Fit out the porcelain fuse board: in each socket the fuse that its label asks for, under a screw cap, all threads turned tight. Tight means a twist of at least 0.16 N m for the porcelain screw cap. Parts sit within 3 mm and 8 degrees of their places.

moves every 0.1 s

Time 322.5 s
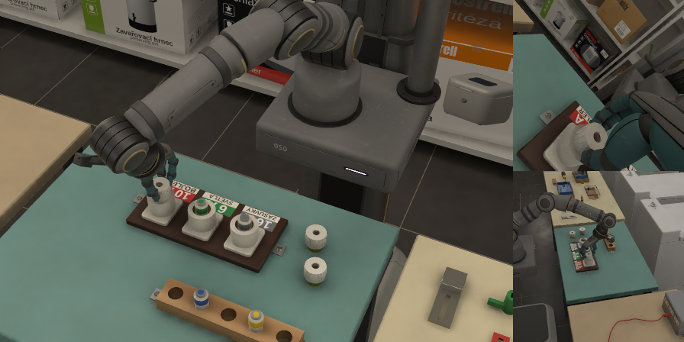C544 R462713464500600501537499593026t508520604i519558605m504559606e512651489

hold
Rt513522493i498485495
Rt508514497i498491498m500495498
Rt501502500i500498500m500499500
Rt500499500i500501500m500501500
Rt500499500i500501500m500502500
Rt500498500i500502500m500502500
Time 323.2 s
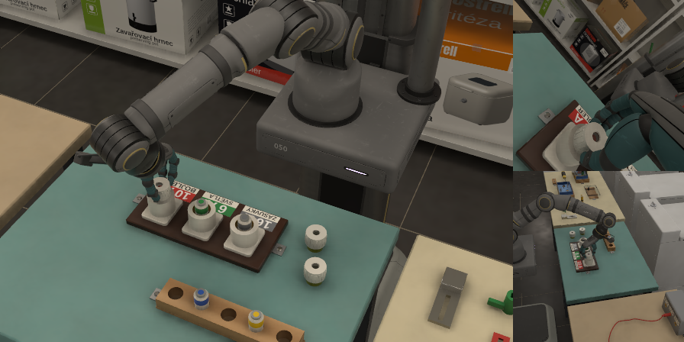C544 R462713464500600500538500593030t508518604i519560606m504560606e512650490

Rt500498500i500502500m500503500
Rt502493500i500507500m500507500
Rt503492500i499509500m500508500
Rt503494500i499507500
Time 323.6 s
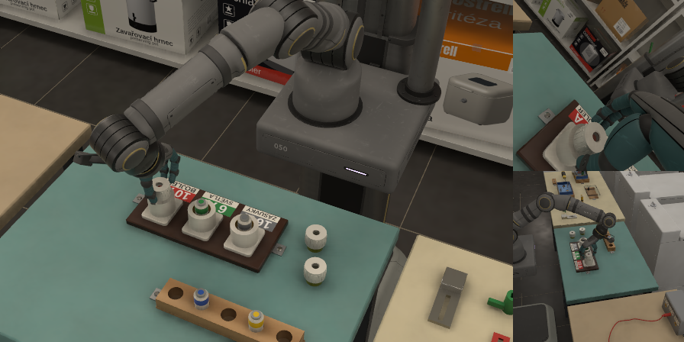C544 R462713464500600500538500592044t510511604i519568606m504568606e512651490

Rt502497500
Rt502499500
hold
R499498500
R499495500
R500488500500496500500
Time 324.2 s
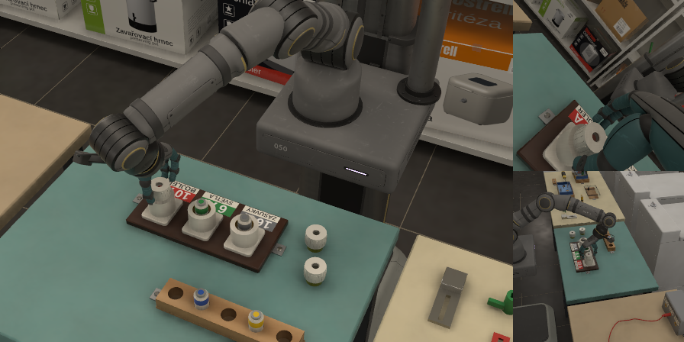C544 R462713464500600500538500592047t513510604i518569606m504569606e512651490

R502477500500487500500
R508471498500475500500
R520472495500462500500
R531480492501453500500
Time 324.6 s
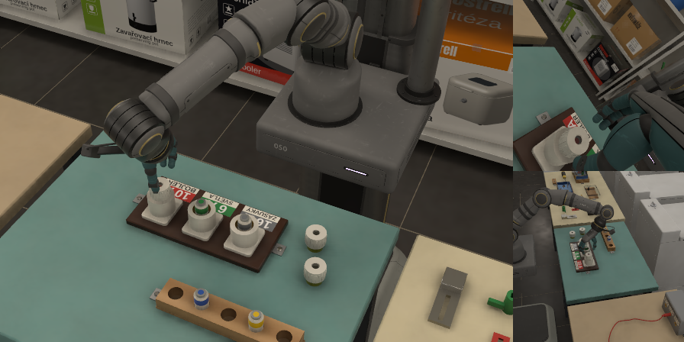C544 R465704464500600500514500599047t513510604i518569606m504569606e518644492

R537489491501447500500
R537496490500445500500
R535499491500445500500
R534499491500445500500
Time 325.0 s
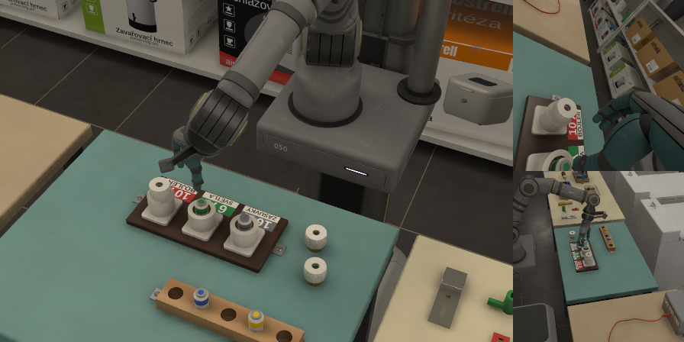C544 R477702460500600500452500587047t513510604i518569606m504569606e531632503

R532499491500445500500
R532500491500445500500
R531500492500445500500
R530500492500446500500
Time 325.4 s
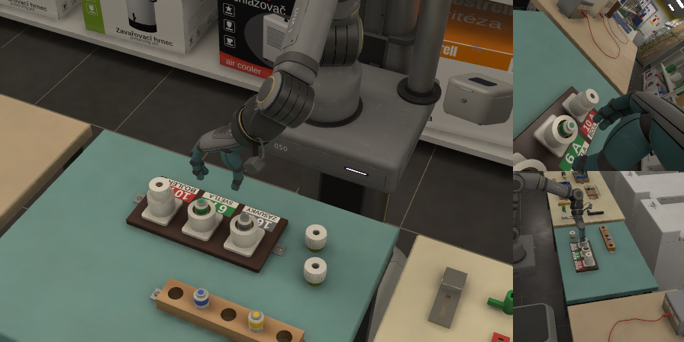C544 R489702457500600500408500538047t513510604i518569606m504569606e536625519

R529500492500446500500
R529500492500445500500
R530500492500445499500
R530499492500445499500
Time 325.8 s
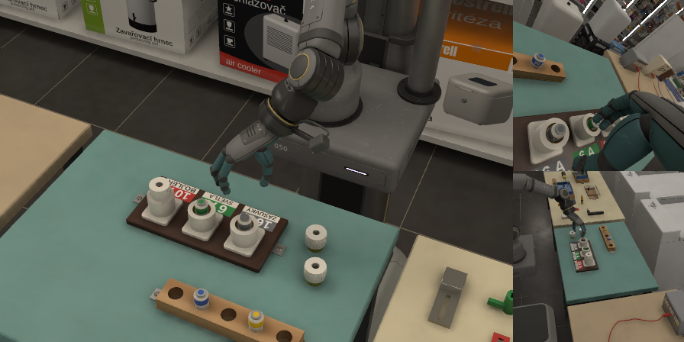C544 R499702454500600500404500473047t513510604i518569606m504569606e535622534

R530499492500446499500
R531500492500446500500
R531500491500445500500
R533500490500445500500
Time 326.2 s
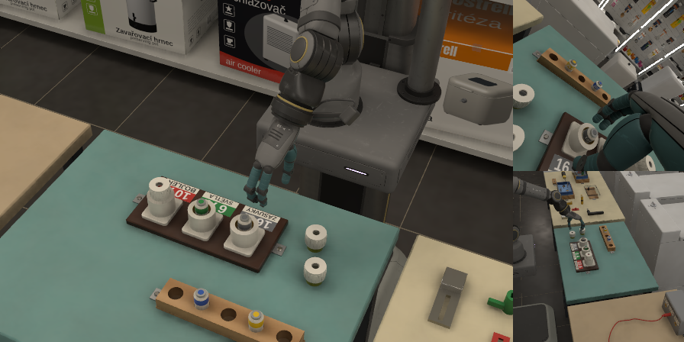C544 R510702451499600501440500420047t513510604i518569606m504569606e533623545

R534501490499445499500e471505508
R535506490499446499500e461507499
R532515491500448499500e453509488
R526524492500453500500e451512479
